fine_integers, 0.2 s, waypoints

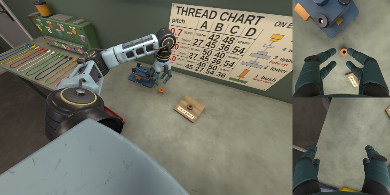R 376 -250 269, -1 0 -100, 66 75 -1, 112, tips 19 -66 131, 19 66 131, -19 66 131, -19 -66 131. L 464 328 90, -1 0 -100, 92 -39 -1, 25, tips 19 21 131, 19 -20 131, -19 -21 131, -19 21 131. Base. Head 47 52. Camera 104 54 515, 41 44 -79, 73 -68 0
37608,-24988,26925,-10953,-29279,17,11170,1857,-6588,13115,1857,6573,13120,-1857,6574,13120,-1857,-6574,13120,46438,32791,8978,-26125,-17346,51,2459,1903,2087,13108,1857,-1992,13067,-1857,-2052,13081,-1857,2080,13081,0,0,0,8165,9163

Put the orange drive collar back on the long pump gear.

37588,-24971,26934,-10952,-29275,12,11170,1857,-6583,13116,1857,6567,13122,-1857,6567,13122,-1857,-6567,13122,46694,30966,6004,-26170,-17373,69,2725,1901,2161,13137,1857,-2181,13125,-1857,-2200,13134,-1857,2227,13134,-1,3,0,8164,9161
